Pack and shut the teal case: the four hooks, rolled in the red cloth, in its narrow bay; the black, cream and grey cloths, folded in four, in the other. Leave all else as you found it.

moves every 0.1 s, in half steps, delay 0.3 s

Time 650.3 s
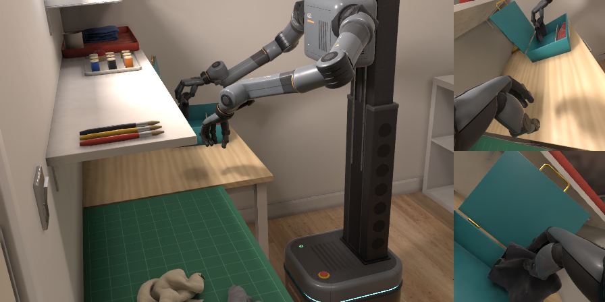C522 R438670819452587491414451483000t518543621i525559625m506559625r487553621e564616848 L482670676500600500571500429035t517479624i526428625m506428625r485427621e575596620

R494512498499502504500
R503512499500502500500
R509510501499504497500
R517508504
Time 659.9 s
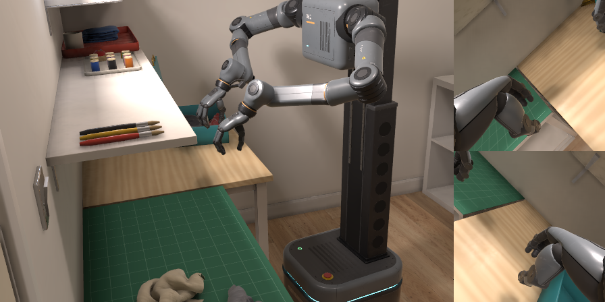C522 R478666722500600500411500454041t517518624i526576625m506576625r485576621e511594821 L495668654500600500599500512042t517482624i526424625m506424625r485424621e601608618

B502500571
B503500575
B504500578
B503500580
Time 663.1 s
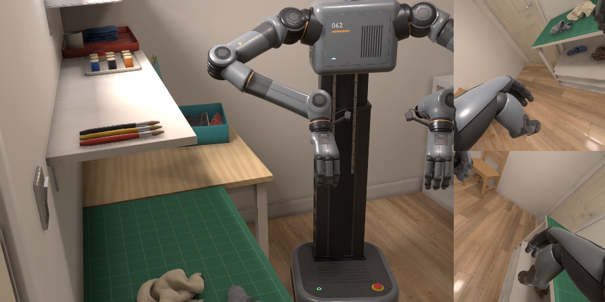C522 R568666584500600500504500400041t517518624i526576625m506576625r485576621e491594656 L636667572500600500530500595042t517482624i526424625m506424625r485424621e713608652

B567500499
B566500499
B564500498
L501500503 B561500498
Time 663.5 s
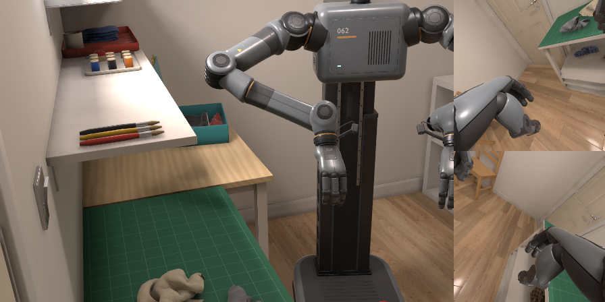C522 R567666556500600500504500400041t517518624i526576625m506576625r485576621e490594628 L635667543500600500530500595042t517482624i526424625m506424625r485424621e712608624

B557500499
B551500499
B544500499
B536500499
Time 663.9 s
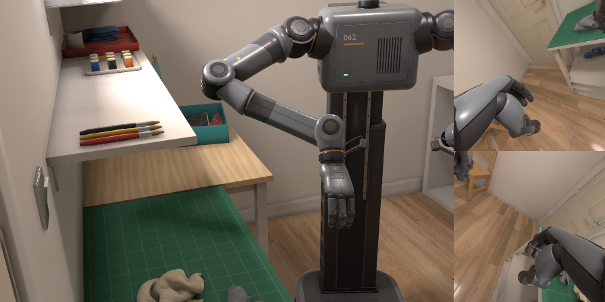C522 R565666528500600500504500400041t517518624i526576625m506576625r485576621e489594600 L633668514500600500531500595042t517482624i526424625m506424625r485424621e711608595

B529500500
B520500500
B511500500
B504500498
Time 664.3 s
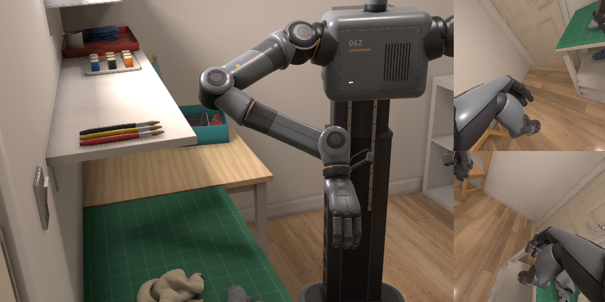C522 R564667507500600501504501400041t517518624i526576625m506576625r485576621e488594580 L632668494500600500531500595042t517482624i526424625m506424625r485424621e710608575

B502500490
B504500478
R497500501 L497500498500502500500 B507500465
B510500455
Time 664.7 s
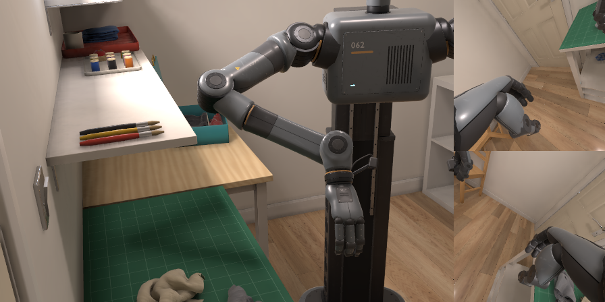C522 R564667502500600501504501400041t517518624i526576625m506576625r485576621e488594574 L632668488500600500531500595042t517482624i526424625m506424625r485424621e710608569

R495504497500502500500 L495502497500500500500 B513499446
B514499438
B515499433
L499498502 B517499429
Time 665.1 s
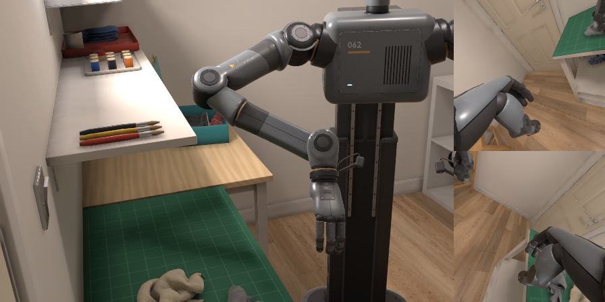C522 R552666504500600500494500400041t517518624i526576625m506576625r485576621e483594582 L618667484500600500541500591042t517482624i526424625m506424625r485424621e703608556

R499498502 B518499425
B518499422
B517499423
B517499426
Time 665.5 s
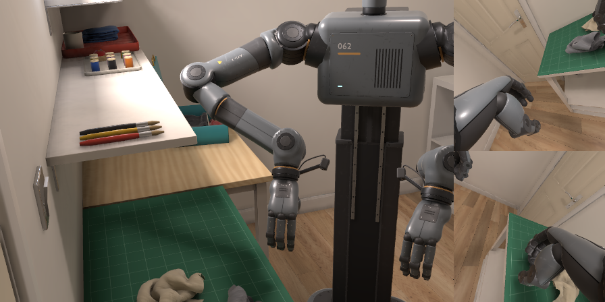C522 R526666510500600500473500404041t517518624i526576625m506576625r485576621e475594601 L587667477500600500558501582042t517482624i526424625m506424625r485424621e685608531

B516499430
B515499436
B513499444
B511499453
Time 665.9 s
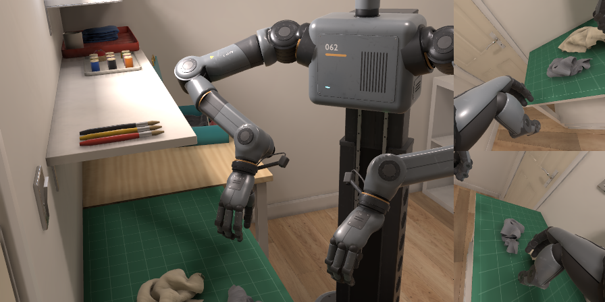C522 R499666523500600500452500412041t517518624i526576625m506576625r485576621e470594624 L550668477500600500575500566042t517482624i526424625m506424625r485424621e659608506

R503500499 B509499463
L504498501 B506499474
B503499486
R504498498 L506500499
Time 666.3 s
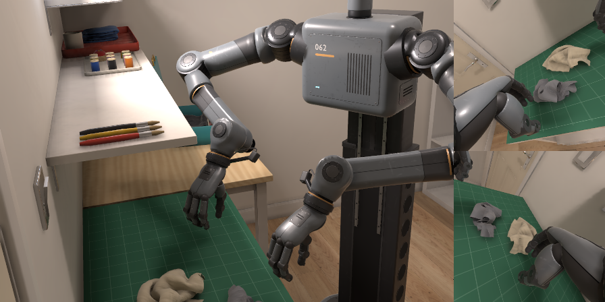C522 R480666538500600500437500423041t517518624i526576625m506576625r485576621e470594642 L523668483500600500586500551042t517482624i526424625m506424625r485424621e635608493

R504498498500498500500
hold
hold
hold
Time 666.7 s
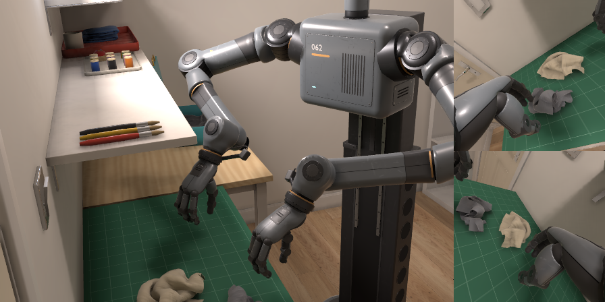C522 R476666543500600500433500426041t517518624i526576625m506576625r485576621e471594647 L516668486500600500588500547042t517482624i526424625m506424625r485424621e628608489

B500500500
hold
hold
hold
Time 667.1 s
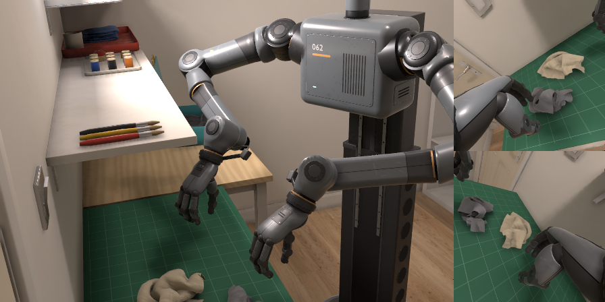C522 R476666542500600500434500425041t517518624i526576625m506576625r485576621e471594647 L516668485500600500588500547042t517482624i526424625m506424625r485424621e628608490

hold
R502506494496504502500
R504510486494508506500
R506514480492510509500
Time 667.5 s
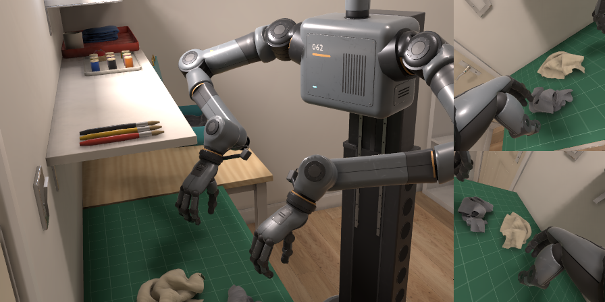C522 R476666542500600500434500425041t517518624i526576625m506576625r485576621e471594647 L516668485500600500588500547042t517482624i526424625m506424625r485424621e628608490

R507518476489512509500i500499500m500499500
R509522472486514510500
R508524470485516512500t500501500r500499500
R508524470484516513500
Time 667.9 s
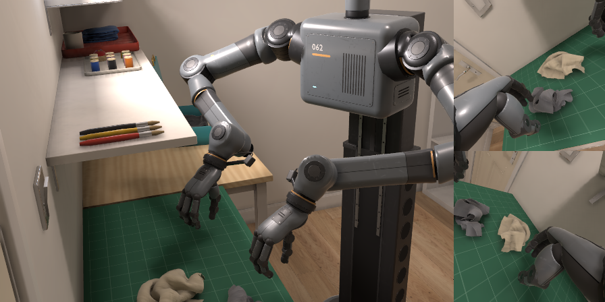C522 R477669539496600495429493430041t517518624i526576625m506576625r485576621e472599645 L516668485500600500588500547042t517482624i526424625m506424625r485424621e628608490

R509526468483518515500
R509526468483518515500
R510526471483518515500
R509526472483518515500
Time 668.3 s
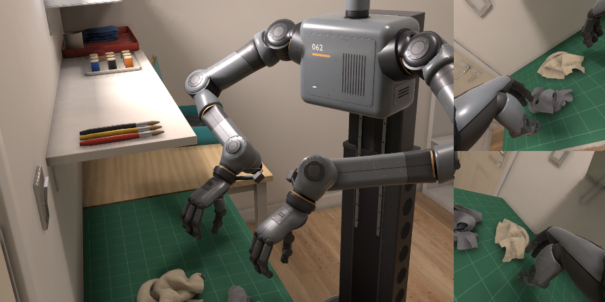C522 R478674532486598485422480441040t517519624i526575625m506575625r485575621e476609639 L516668486500600500588500547042t517482624i526424625m506424625r485424621e628608490

R507526476483518515500i500499500m500499500r500499500
R506522480483518515500e528530466
R506520484484516513500
R503516488485516512500
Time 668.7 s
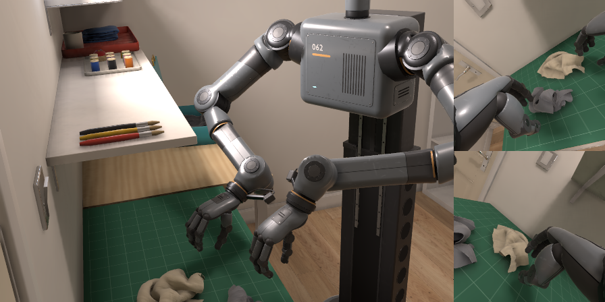C522 R480680525473593475418464456039t517519624i526575625m506575625r485575621e482619631 L516668485500600500588500547042t517482624i526424625m506424625r485424621e628608490

R503518492484518509500t500501500
R502518494483518508500
R500518493482518509500
R499518494483518511500
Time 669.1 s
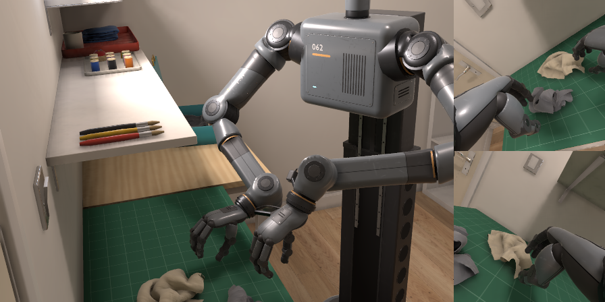C522 R480684521461587469417452472039t517519624i526574625m506574625r485574621e489626624 L516668485500600500588500547042t517482624i526424625m506424625r485424621e628608490

R499518494483518511500
R497516493482518509500
R497514493482516509500
R499514494484516509500
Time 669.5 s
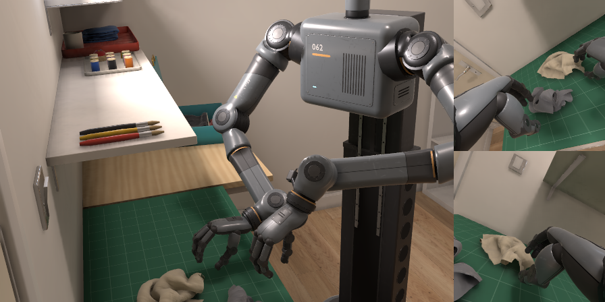C522 R480688520450579464417444491038t517520624i526574625m506574625r485574621e496631619 L516668485500600500588500547042t517482624i526424625m506424625r485424621e628608490

R498514496486516507500t500501500i500499500r500499500
R498512496487514506500m500499500
R497510498488512507500
R497508498491510506500
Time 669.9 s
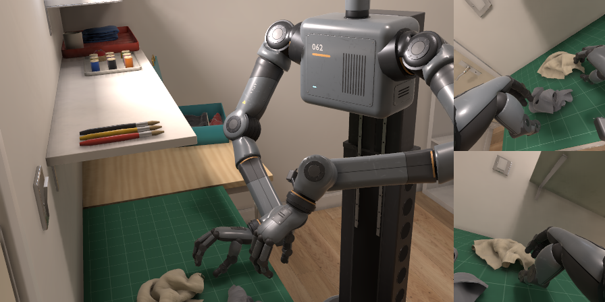C522 R479691518441571461421439510038t517520624i526574625m506574625r485574621e504635613 L516668486500600500588500547042t517482624i526424625m506424625r485424621e628608490

R498504499493508503500
R500502500496504502500
hold
hold
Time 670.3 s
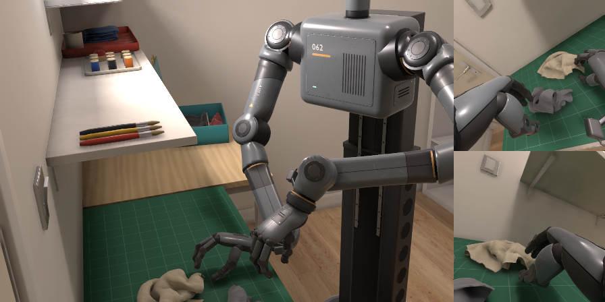C522 R478693517434565461425437522036t517520624i526573625m506573625r485573621e511636607 L516668485500600500588500547042t517482624i526424625m506424625r485424621e628608490

hold
R493502500
R487502498t500501500i500499500r500499500
R481504497
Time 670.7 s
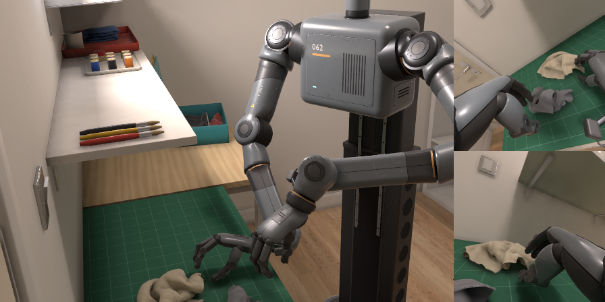C522 R478693517434564461426437523036t517520624i526573625m506573625r485573621e513637606 L516668485500600500588500547042t517482624i526424625m506424625r485424621e628608490

R479506496
R481504497m500499500
R484502499t500501500i500499500m500498500r500499500
R484504502t500504500i500497500m500499500
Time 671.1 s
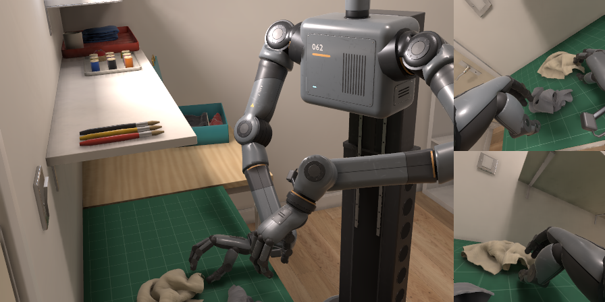C522 R475694517434564461426437523035t517521624i526572625m506573625r485572621e512636606 L516668485500600500588500547042t517482624i526424625m506424625r485424621e628608490

R486504503t500502500i500498500m500498500r500498500
R488502504t500504499i500497499r501494500
R491502503t500501500i500499500m500498500r500498500
R493502503t500503500i500498500m500499500r500495500
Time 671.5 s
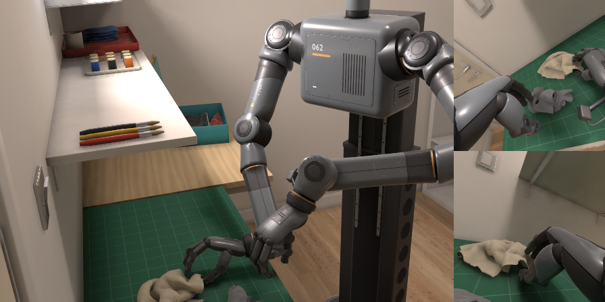C522 R471695517434564461426437523031t517523624i526570625m506572625r485572621e512636605 L516668485500600500588500547042t517482624i526424625m506424625r485424621e628608490

R496502502t499500500m500498500r500499500
R499504502t500503500i500498500r500496500
R502504501t500510498i500495499m500496499r500497500
R504504501t500504500i500497500m500496500r500498500
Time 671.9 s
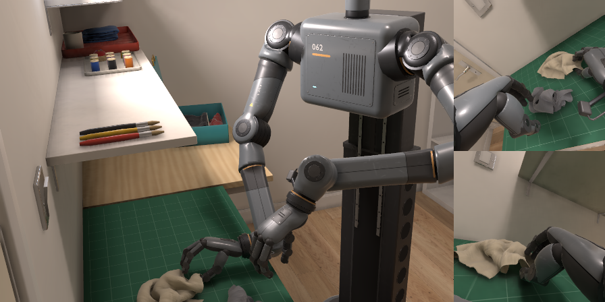C522 R469696517434564461426437523027t517526624i525568625m506570624r486567621e511636605 L516668485500600500588500547042t517482624i526424625m506424625r485424621e628608490

R506502499t500503500i500498500m500499500r500497500
R506502499t501508498i500494499m500497500r500497500
R506502499t500502500i500497500m500496500r500496500
R506502499t500501501i500497501
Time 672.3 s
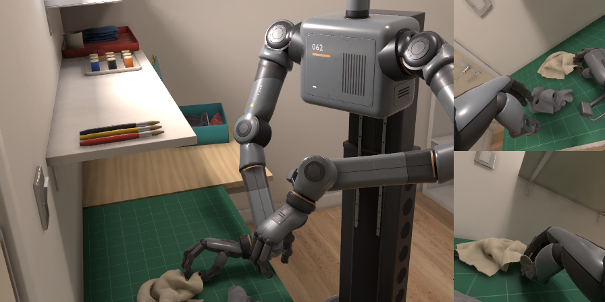C522 R469697517434564461426437523017t517531623i525564624m506566624r486564621e512636605 L516668485500600500588500547042t517482624i526424625m506424625r485424621e628608490

Rt499499502i500498501m500496501r500497500
R503500499t500502501i500497500m500496500
R503500499t500504499i500496499m500498500r500495500
R503500499t500502500i500497500m500498500r500498500
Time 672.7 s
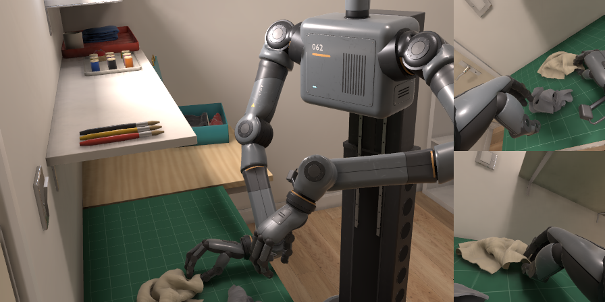C522 R471697517434564461426437523011t517534623i525561625m506562624r486560621e513636605 L516668485500600500588500547042t517482624i526424625m506424625r485424621e628608490

R503500499t500506498i500497499m500498499r500496500
R503500499t501515495i499493497m500496498
R503498499t503523490i499488495m500493497r500497500
Rt503521490i499488495
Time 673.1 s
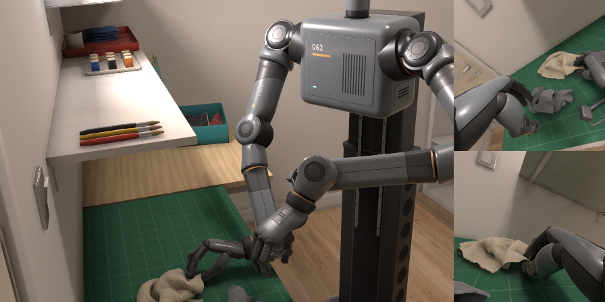C522 R471697517434564461426437523005t517537623i524557625m506559625r487556621e513636605 L516668485500600500588500547042t517482624i526424625m506424625r485424621e628608490

Rt503519491
Rt503517492
hold
R500498500m500495498r500499500
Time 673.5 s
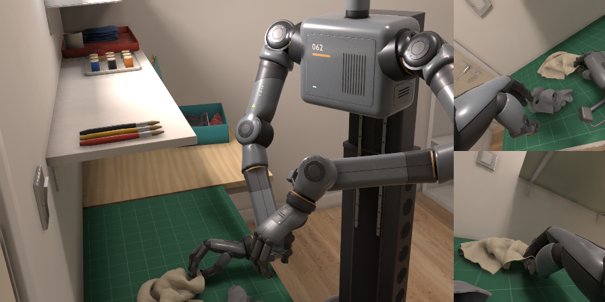C522 R472697517434564461426437523000t516545621i524555624m506556623r487553621e513636605 L516668485500600500588500547042t517482624i526424625m506424625r485424621e628608490

hold
R500496500
R500496500
R500494500503498499500
R502490501503496499500e478494512
R502484504504492501500
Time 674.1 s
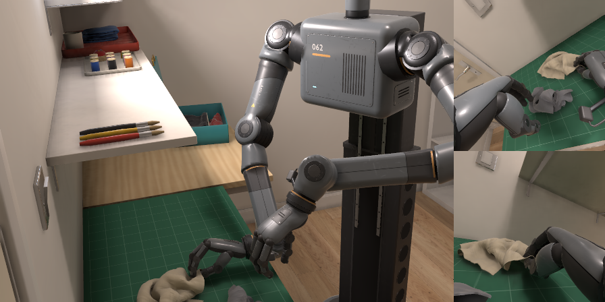C522 R471696517434564461426437523000t516545621i524555624m506556623r487552621e513636605 L516668485500600500588500547042t517482624i526424625m506424625r485424621e628608490

R502480504507490500500
R501478506510488499500
R504474505510486499500
R504474505509486501500
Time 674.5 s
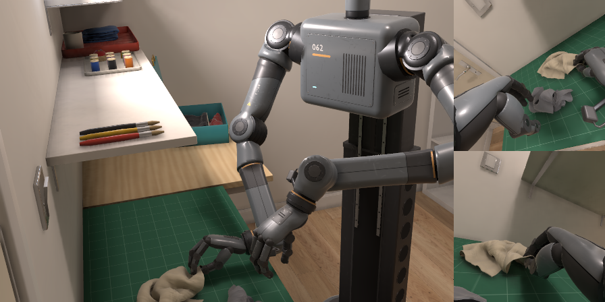C522 R472694517435565460425436518000t516545621i524555624m506556623r487552621e509635607 L516668485500600500588500547042t517482624i526424625m506424625r485424621e628608490

R504476505509486501500
R502480504509488501500
R502484504507492500500
R502492501504496501500
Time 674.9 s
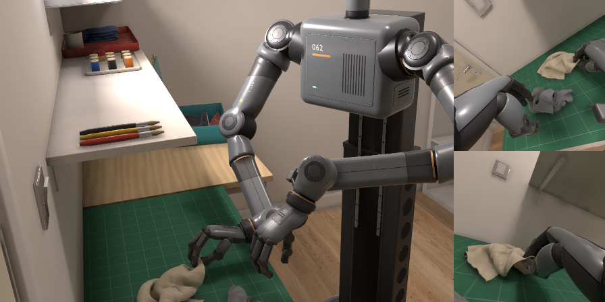C522 R473688518439568459424435505000t516545621i524555624m506556623r487552621e501633613 L516668485500600500588500547042t517482624i526424625m506424625r485424621e628608490

hold
hold
hold
R504490501500498500500 L501498498503500502500
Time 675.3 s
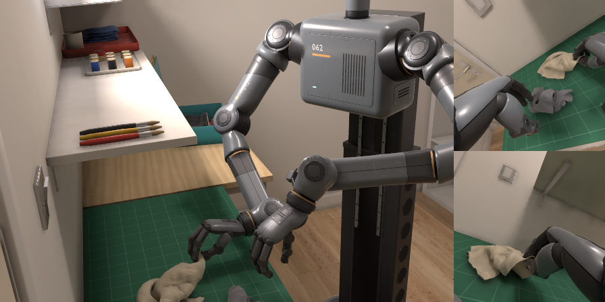C522 R473685519441569459424435498000t516545620i524555624m506556623r487552621e497631617 L516668486500600500588500547042t517482624i526424625m506424625r485424621e628608490

R506482502503494499500 L503498495505500503500
R509476501504492501500 L507498493507500504500
R510470499504492501500 L507496493510502507500
R513464499506490502500e476482510 L508496491513502506500
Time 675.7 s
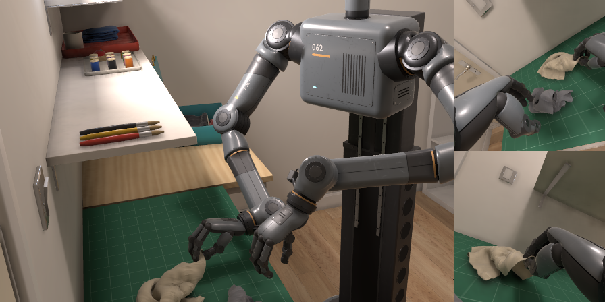C522 R474684519442570458424435497000t516545620i524555624m506556623r487552621e497631617 L516667485499600501588501547042t517482624i526424625m506424625r485424621e629608489

R513462499506488502500 L508496488513500506500
R514458500506488502500 L508496488513500509500
R514456500508486503500 L508496488513502509500
R514452500508486503500 L509494489515502510500
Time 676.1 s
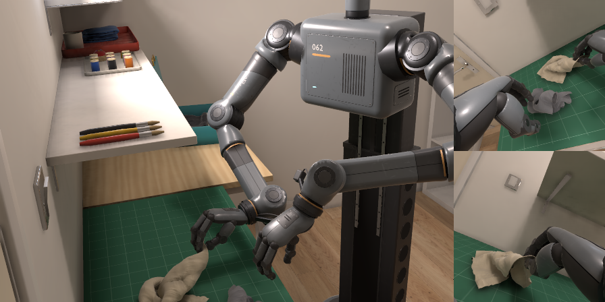C522 R477677519444571457426434489000t516545620i524555624m506556623r487552621e492628620 L518667484494599509589501546042t517482624i526424625m506424625r485424621e632606489

R517452499509486501500e475474512 L511494488515500510500i500501500m500501500r500501500
R517452499507488500500e476474510 L508496488514500507500
R513452499506488502500e479476510 L508496488514500507500
R511454498506488502500e479476510 L507494490513502509500
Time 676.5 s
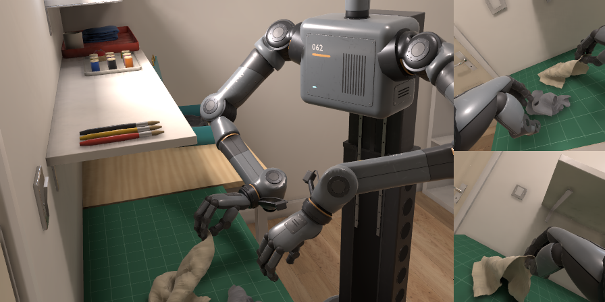C522 R480667519447572455429434477000t516545620i524555624m506556623r487552621e487624624 L519665481487597520589503545042t517482624i526424625m506424625r485424621e636603489

R513456499506488502500 L506496492513502509500
R513456499506490502500 L507496493513502506500
R511456498506490502500 L507496493511502505500
R511454498504490501500 L504494493513502506500
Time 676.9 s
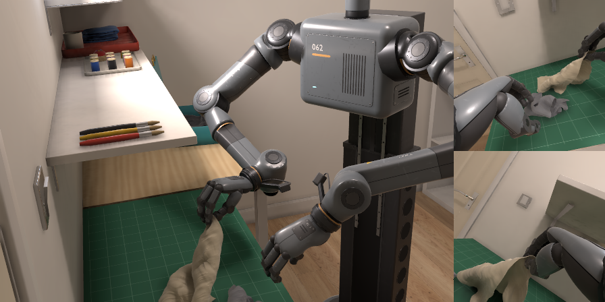C522 R483656519451574454432434467000t515546620i524555624m506556623r487552621e482618626 L521664479481593530589504545041t517482624i526425625m506425625r485425621e639600488

R509452497504490501500e483474503 L504494493513502506500
R511450495506490502500e484472499 L507496493513502506500
R512448493505490503500e486476500 L507496493513502506500
R512448493503490502500e486476500 L504494493513502506500
